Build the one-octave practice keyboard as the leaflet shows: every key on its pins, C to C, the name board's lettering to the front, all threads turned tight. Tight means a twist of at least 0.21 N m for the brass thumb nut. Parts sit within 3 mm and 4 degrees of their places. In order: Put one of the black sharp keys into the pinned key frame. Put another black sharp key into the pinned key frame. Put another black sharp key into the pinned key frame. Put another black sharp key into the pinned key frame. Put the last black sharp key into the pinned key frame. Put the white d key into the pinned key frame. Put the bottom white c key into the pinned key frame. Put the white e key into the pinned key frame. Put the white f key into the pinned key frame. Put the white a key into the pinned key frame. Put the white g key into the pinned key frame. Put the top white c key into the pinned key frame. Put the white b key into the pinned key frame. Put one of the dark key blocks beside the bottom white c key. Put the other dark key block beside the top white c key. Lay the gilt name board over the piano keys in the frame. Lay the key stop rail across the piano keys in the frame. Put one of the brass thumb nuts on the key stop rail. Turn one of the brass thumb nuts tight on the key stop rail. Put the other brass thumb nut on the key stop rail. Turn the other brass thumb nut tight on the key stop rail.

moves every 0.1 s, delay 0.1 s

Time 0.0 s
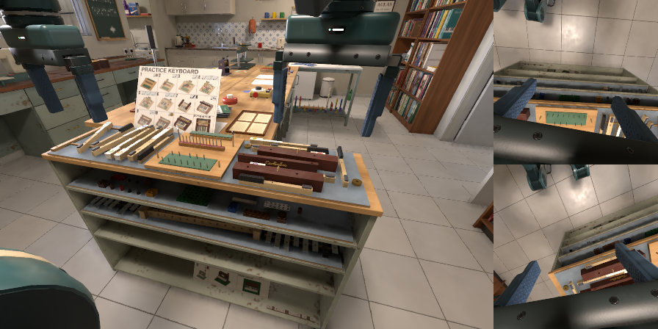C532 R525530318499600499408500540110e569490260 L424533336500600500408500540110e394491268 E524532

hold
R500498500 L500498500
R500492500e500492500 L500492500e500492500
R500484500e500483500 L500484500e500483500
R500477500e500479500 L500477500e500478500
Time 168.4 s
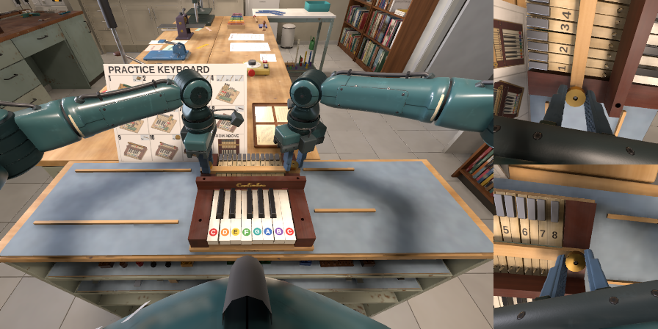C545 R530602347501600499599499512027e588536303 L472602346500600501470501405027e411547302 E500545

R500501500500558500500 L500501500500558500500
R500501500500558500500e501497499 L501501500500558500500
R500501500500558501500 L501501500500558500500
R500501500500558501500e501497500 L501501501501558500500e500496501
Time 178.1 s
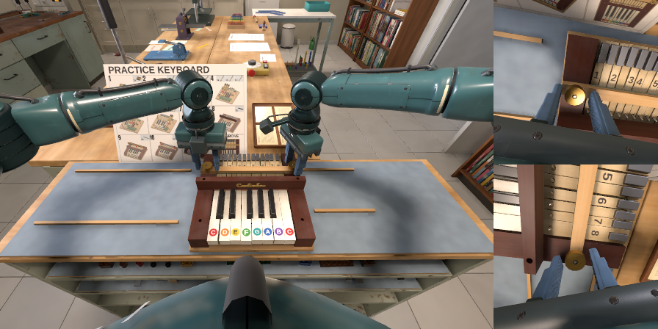C545 R530602348501600501444500583040e588530303 L472602346500600500599500516040e411544303 E500545

R500500500500442500500 L500500500499442500500
R500500500500442500500 L500500500499442500500
R500500500500443500500e501503500 L500500500499442500500
R500500500500442499500 L500500500500442501500
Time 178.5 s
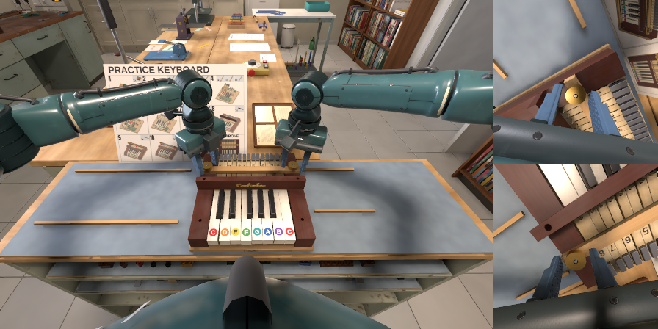C545 R530602348499600501400499510040e589532303 L472602346500600500550500586040e411544303 E500545

R500500500500441499500 L500500500500442501500e500499500
R499500499500441500500e500501500 L501500500500442500500
R499499500500442500500 L501499500500442499500
R500500500500443500500 L500499500499442499500
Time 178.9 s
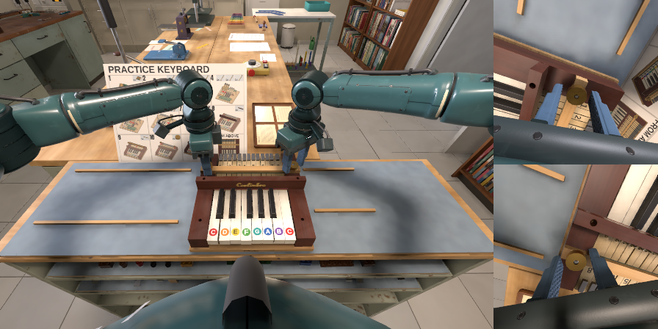C545 R530602347499600500430499428040e589533303 L472602346500600500465500594040e411544303 E500545

R500501500500442500500e499503501 L500500500499442500500
R501500500500442499500 L500501500499442500500
R500499500501442499500 L500500500500442500500e500501500
R500500500500442500500 L499500500500442500500
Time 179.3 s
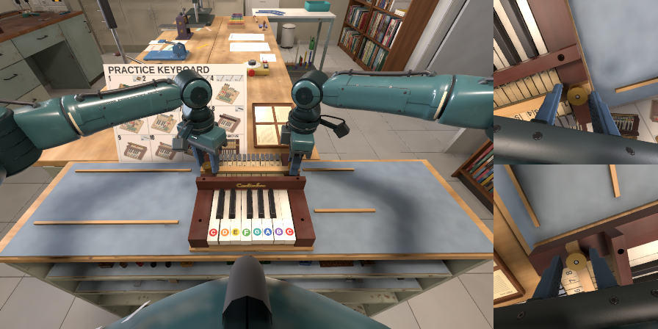C545 R530602347500600499511499401040e589534303 L472602346501600500405501531040e411546302 E500545

R500500500500442500500e500501500 L500499500500442500500e501499501
R500500500500442500500 L500500500499442500500
R500500500500442500500 L500500500499442500500
R500500500500442500500e500501500 L500501500500442500500e500501500
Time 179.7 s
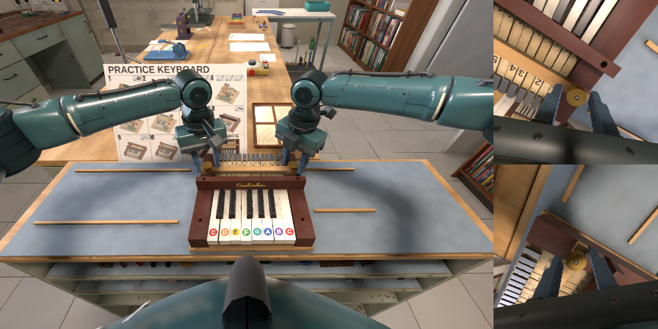C545 R530602347500600499584499446040e589536303 L472602346500600501416501446040e411546302 E500545

R500500500500442500500 L500500500500442500500
R500500500501442500500 L500499500500442500500
R500500500501442500500e499500501 L500500500500441500500
R500500500500447499460 L500500500500446500460
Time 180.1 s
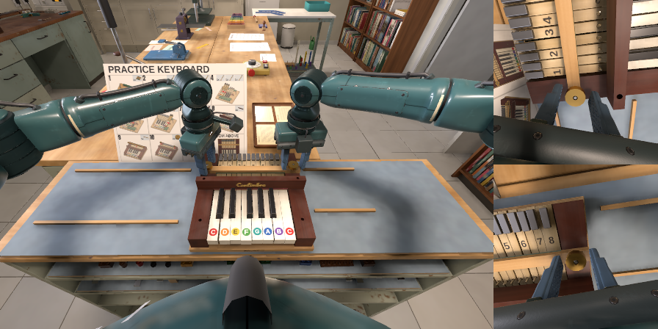C545 R530602347501600499595500531040e589536303 L472602346500600501489501401040e411547302 E500545

R500499500500467500500 L500500500500467500500
R500501500500493500500 L500500500500494500500
R500500500500524500500 L500500499499524500500e499496500
R500500500500547500500e498497501 L500500499500548500500
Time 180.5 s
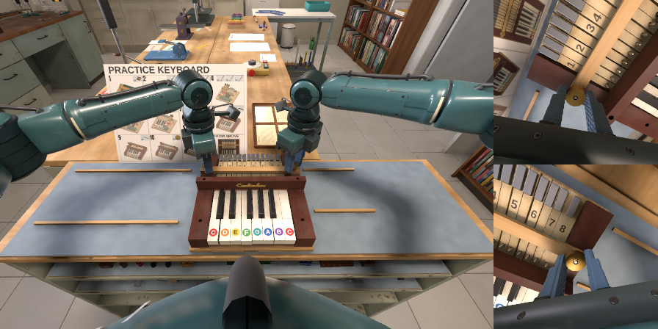C545 R530602347501600500580499561027e589536303 L472602346500600501522501402027e411547302 E500545

R500500500500557500500 L500500499500557500500
R500500500500558500500 L500500500500558500500
R500500500500558501500e500498500 L500500500500558500500
R500500500500558501500 L501500500500558500500
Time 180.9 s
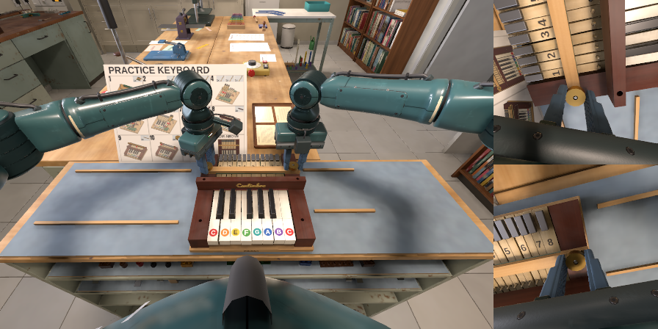C545 R530602347501600499598499480027e588536303 L472602346500600501441501419027e410547302 E500545

R500500500500558500500 L501500500500558500500e501496501
R500500500500559500500e500498500 L501500501500559500500
R499500500500558501500 L501500501500558500500
R499500500500558501500e500497500 L501500501501558499500
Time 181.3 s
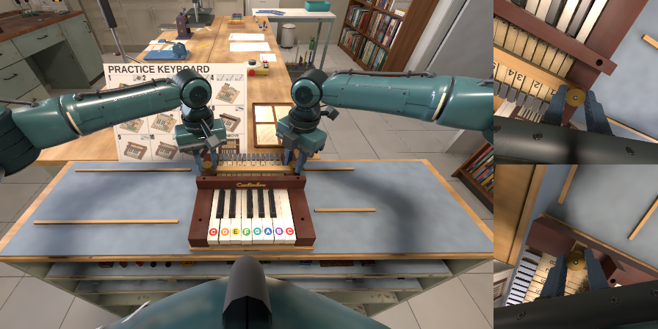C545 R530602347500600499546499411027e589535303 L472602346500600500400500495027e411545303 E500545

R499500500500558500500 L502500501501558499500
R499500501500558500500e499496500 L502500501501558499500
R499500501500558501500 L503500501500559499500
R499500501500557501500 L503500500500558499500e503496502
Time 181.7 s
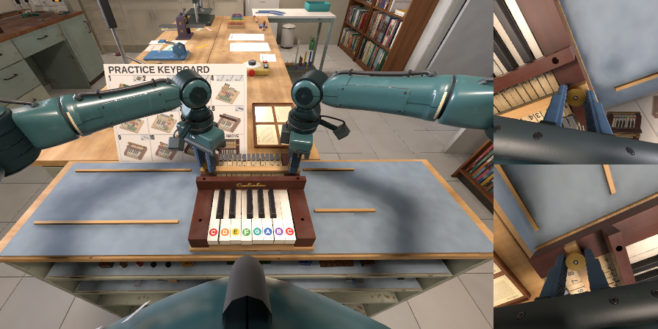C545 R530602347500600499460499408027e589533303 L472602346500600500433500574027e411545303 E500545

R500500501500558501500e500497500 L503500500500558499500
R500500501501558501500 L503500500500558499500
R500500501501558501500e498496501 L503500500500558499500
R500500501500558501500 L503500499500558499500
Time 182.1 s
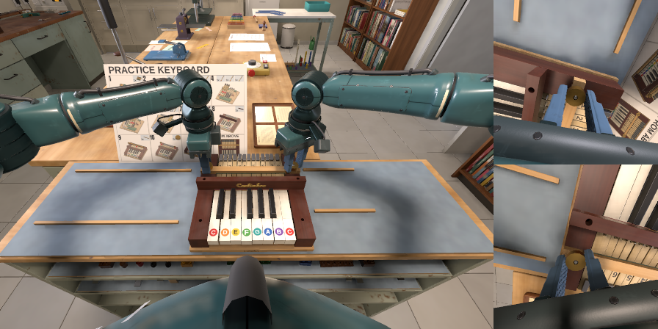C545 R530602347500600501404500473027e589532303 L472602346499600499515501599027e411544303 E500545

R500500501500558501500 L503500499500558499500
R500500501500558501500e498495500 L503500499500559499500e500498499
R500500501500558501500 L503500498500559499500
R501501501501558500500 L503500498500558499500
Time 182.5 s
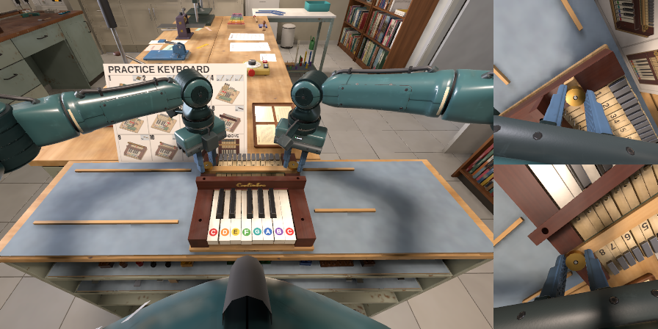C545 R530602347500600500418500558027e588530303 L472602347499600500586501550027e411543303 E500545

R501501501501558500500e498496500 L502500498500558499500e500498499
R501501501501558500500 L502500498500559499500
R501501501501558500500 L502500498499559499500
R501501501501554500500e498495500 L501500498499554500500
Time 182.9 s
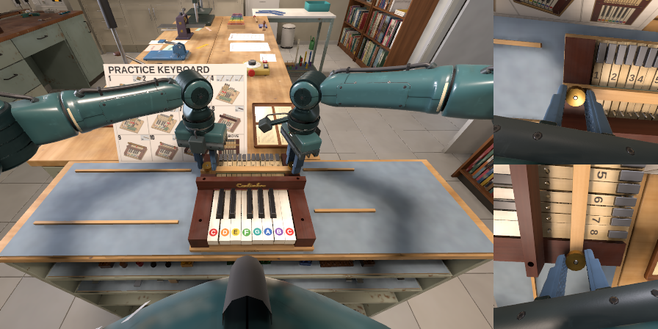C545 R530602347501600500493500600027e587529303 L472602347499600501594501465027e411543303 E500545

R501501501501534500500 L501500498500534500500
hold
hold
R501501501501500500500 L501500498499500500500
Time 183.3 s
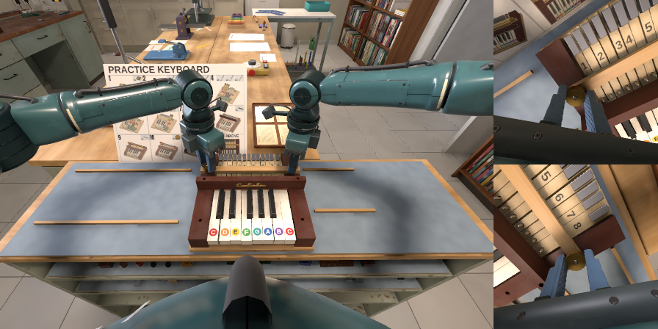C545 R530602347501600500533500594027e587528303 L472602347499600501572501430027e411543303 E500545

hold
hold
R501501501500499500513 L501500498499499500513
R501501501500494500500 L501500498499495500500
R500500500501474500500 L501500498499474500500e500497500
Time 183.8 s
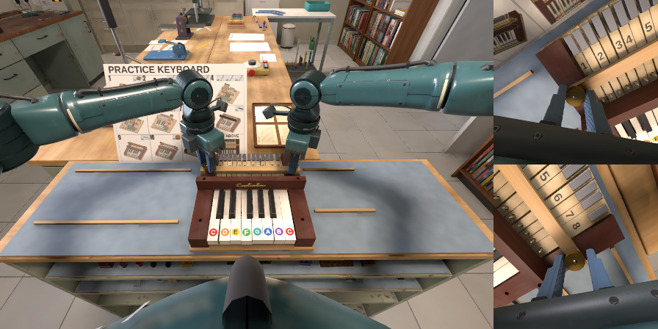C545 R530603348501600500530500595040e587528303 L472602346499600501574501432036e411543303 E500545

R500499499501453500500 L500500500500453500500
R500500500500444500500 L499500501500443500500
R500500500500442499500e501503500 L499500500499442500500
R500500500500442499500 L500500500500442500500
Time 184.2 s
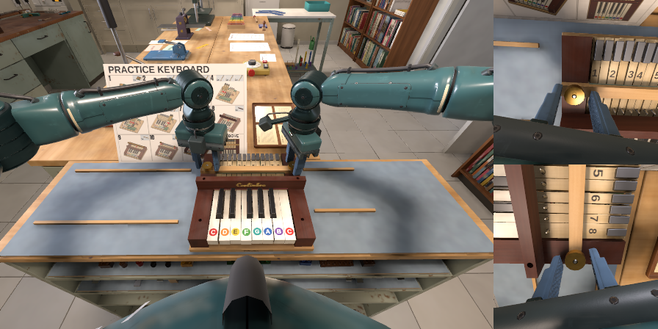C545 R530602348501600501454500589040e588530303 L472602346499600500600501505040e411543303 E500545

R499500500500442500500e501502500 L500500500500442500500e499499500
R500500500500442500500 L500500500499442500500
R500499500500442500500 L500500500499442500500
R500500500500442500500e501503500 L501500499500442500500
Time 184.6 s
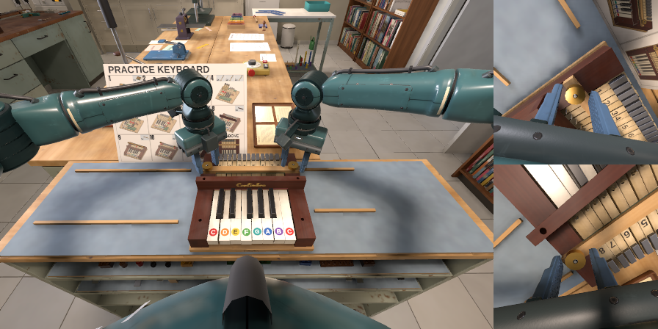C545 R530602348499600501402499520040e589532303 L472602346500600499559501581040e411544303 E500545

R500501500500442499500 L500500500500442500500
R500500500500441499500 L500500500500442500500e500500500
R500500500500442500500 L500500500499443500500
R500499500500443500500e500501500 L500500500499442500500
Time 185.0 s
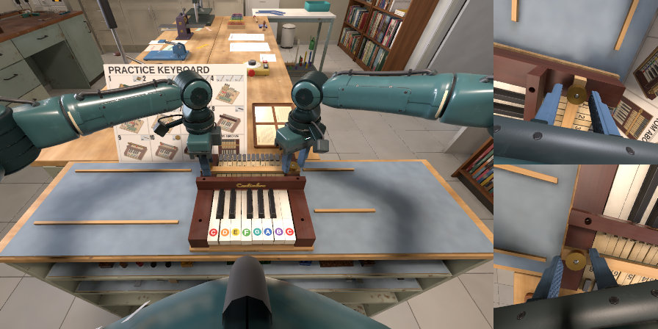C545 R530603348499600500423499436040e589534303 L472602346500600500475500597040e411545303 E500545

R500500500500443499500 L500500500499442500500e500501500
R499500500500442500500 L500500500500442500500
R500500500500441500500 L500500500500442500500
R501501500500442500500e500502500 L500501500499442500500e500501500
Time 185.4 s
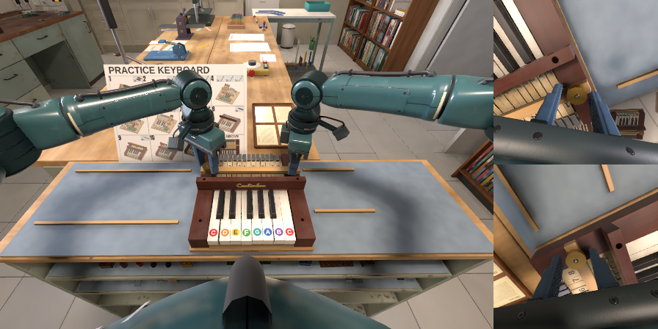C545 R530603347499600499501499400040e589535303 L472602346501600500409501542040e410546302 E500545

R500500500501442500500 L500500500499442500500
R500499500501441500500 L500499500500441500500
R500500500500442499500e499501501 L500500500500441500500e499500500
R500500500500442499500 L500500501500442500500
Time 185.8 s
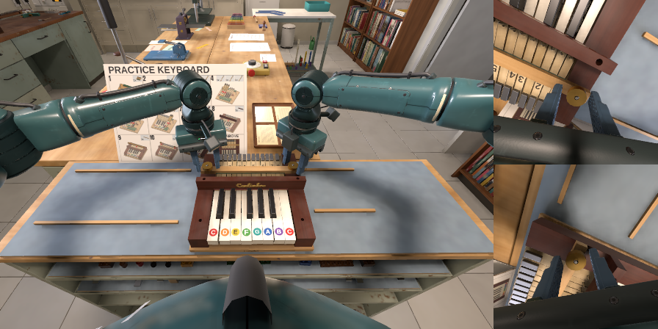C545 R530602348500600499578499437040e589535303 L472602346501600501410501456040e410546302 E500545

R500500500500442500500 L500499500499442500500
R500500500500442500500e500500500 L500500499499442500500
R500500500500442500500 L500500500500442500500
R500499500500442500500 L500500500500443500500e500500500
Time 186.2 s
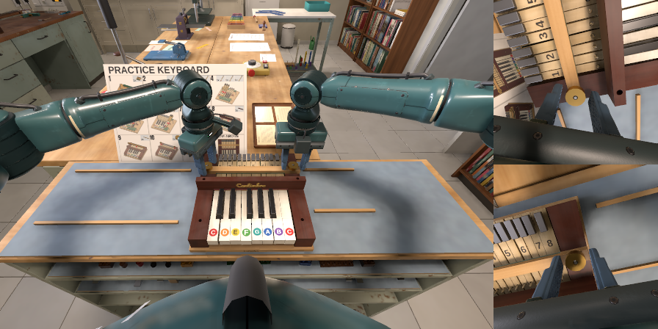C545 R530602348501600499598499520040e588536303 L472602346500600501478501403040e411547302 E500545

R501500500500446500460 L500500500500446500460
R500500500500467500500 L500500501500467500500
L500500500
hold
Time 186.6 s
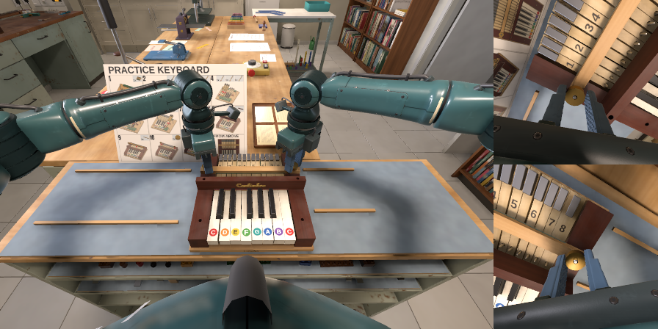C545 R530602347501600499575500567026e589537303 L472602346500600501529501404026e411548302 E500545

hold
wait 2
R500500501501524500500e498496501 L500500499500524500500
R500500501501548500500 L500500499500548500500
R500500501500555500500 L500500499500556500500e499496500
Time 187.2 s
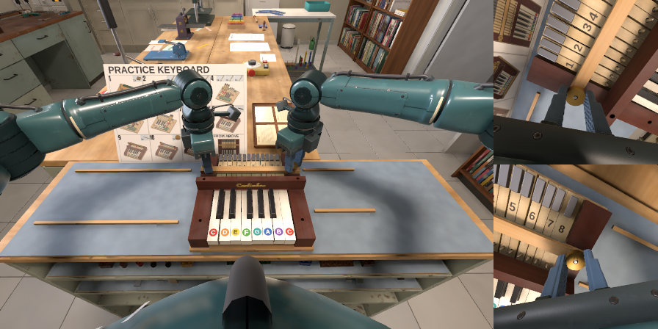C545 R530602347501600499589500546025e589536303 L472602346500600501505501400025e411547302 E500545

R500500500500557500500 L500500500500557500500
R500500500501557500500e500497500 L500500500500556500500
R500500500500556500500 L501500500501556500500
R500500500500556500500 L501500500501556500500
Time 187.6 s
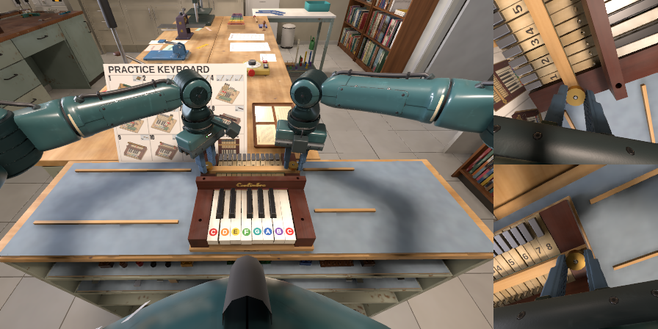C545 R530602347500600499593499462025e589535303 L472602346500600500427500432025e411546302 E500545

R500500500500556500500e500497500 L501500500501556500500e499496500
R500500501500556500500 L501500501500556499500
R500500501500556501500 L501500501500556499500
R500500501500556501500e500497500 L502500501501556499500
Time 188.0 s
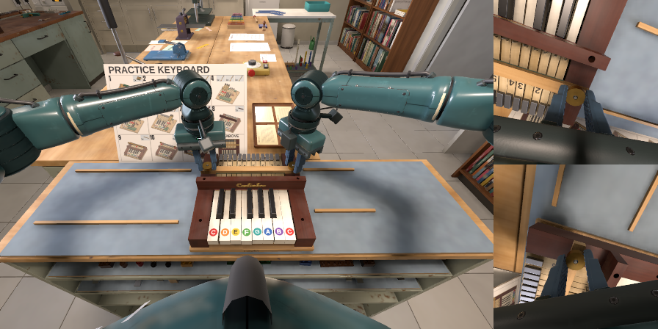C544 R530602348500600499532499405025e589535303 L472602346500600500401500510025e411545303 E500545

R500500501500556500500 L502499501501556499500
R500500501500556500500 L502499500501557499500e501497501
R500500501500556500500 L503499500501557499500
R500500501501557501500e501495499 L503499500500557499500
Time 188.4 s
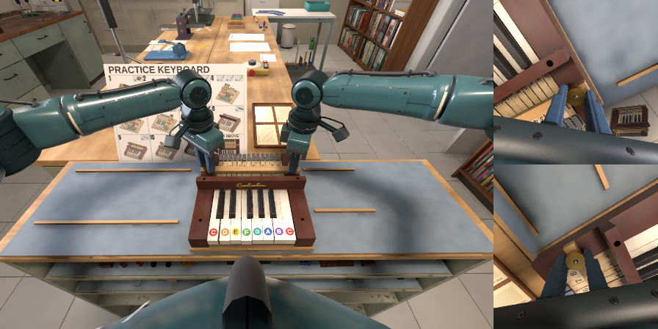C545 R530602347500600499450499413025e589534303 L472602346500600500442500581025e411545303 E500545

R500500501501558501500 L503499500500558499500
R500500501500558500500 L502499499500558500492e500496500
R501500500499558500492e499496500 L500500499500558500500
R501500500500558501500 L500500500500558500500
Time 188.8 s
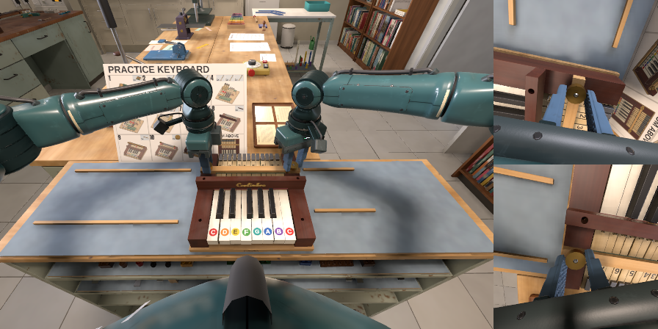C545 R530602348500600501402500481028e588532303 L472602346500600500524500597027e411543303 E500545

R500500500500557500500e500495499 L500500500500557500500
R500500500500557500500 L500500500500557500500
R500500500500557501500 L500500501500557500500
R500500500500556501500e499495500 L500500501500557499500e500497501
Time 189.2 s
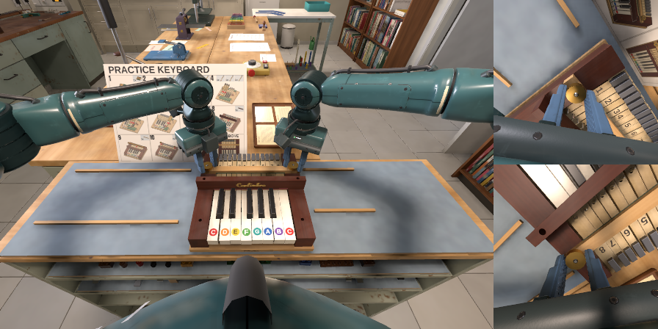C545 R530602348501600501429500570026e588531303 L472602346499600500593501536027e411544303 E500545

R500500500500552501500 L501500501501553499500
R500500501500533501500 L501500501501534500500
R499500500500512501500 L502500500500512500500
hold
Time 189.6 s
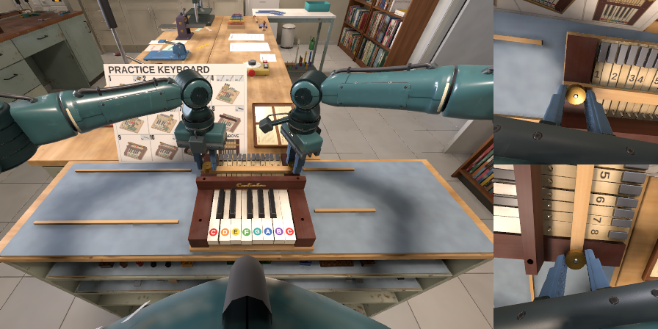C545 R530602348501600500471500596027e588530303 L472602346499600500599501486027e411543303 E500545

hold
R500500501501523500500 L502500500500523499500
R500500501501542500500e497496501 L502500500500542499500
R500500501500530500500 L502500500500530500500
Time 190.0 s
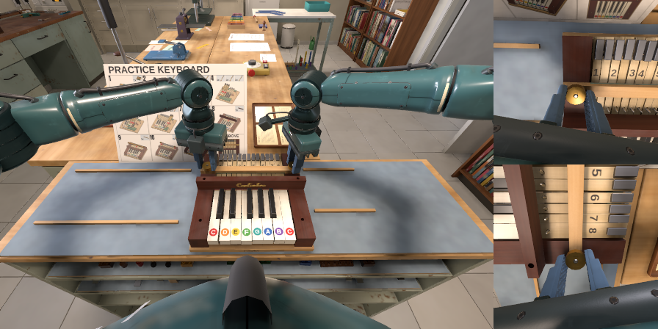C545 R530602347501600500495500600026e587529303 L472602346499600500593501463026e411543303 E500545

R500500501500510500500 L502500500500511500500
hold
hold
R500500501501501500510 L502500499500501499510
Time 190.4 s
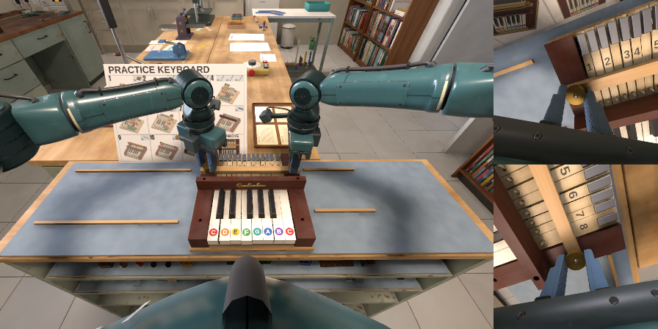C545 R530602347501600500512500599026e587529303 L472602346499600500585501448027e411543303 E500545

R500500501501501500507 L502500499500501499507
hold
hold
hold
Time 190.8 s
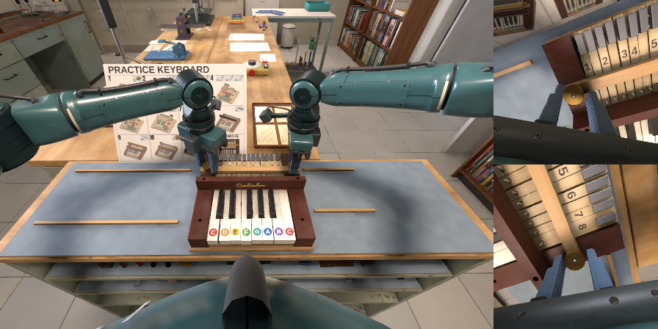C545 R530602348501600501513499599033e587528303 L472602346500600500585501447034e411543303 E500545

hold
R501498500 L499498500
R500495500 L499496500
R500492500 L500492500
R500488499 L500488500
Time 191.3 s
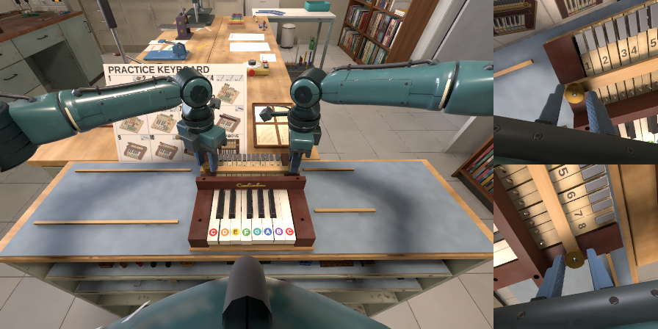C545 R530600348501600501513499599033e587528303 L472600346500600500585501447034e411543303 E500545

R500483499 L500482500
R500476500e501495499 L500475500500499500500e500485500
R502468498499494500500e503484495 L498468498500494500500e498481499
R507461494499486500500 L494460494500486500500
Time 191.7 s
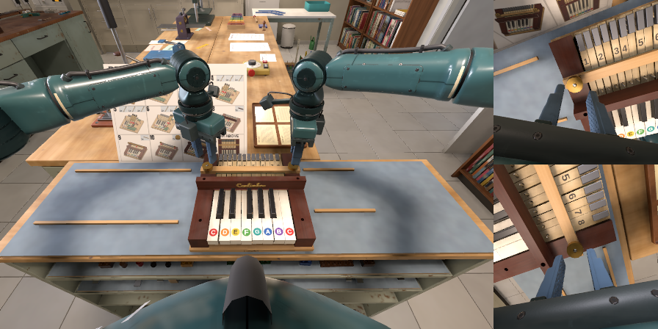C545 R530590347501600500509500600033e588523301 L472590346500600501587501450034e410537302 E500545

R511461488500481500500 L489461487500481500500
R516469482499480500500 L484469481500480500500
R518480481499482500500 L482480481500482500500
R515491484499487500500 L485491484499487500500
